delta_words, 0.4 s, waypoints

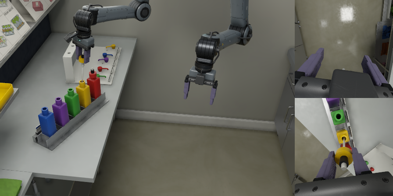R -304 850 1459, -13 99 2, -82 -11 57, 39. L 213 823 1109, -6 99 -16, -94 0 35, 94. Base. Camera 1183, 1 60 80, 100 -1 0

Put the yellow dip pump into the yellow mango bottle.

R left 20 down 79 away 1 tipright 5 close 39 L right 0 B500500500
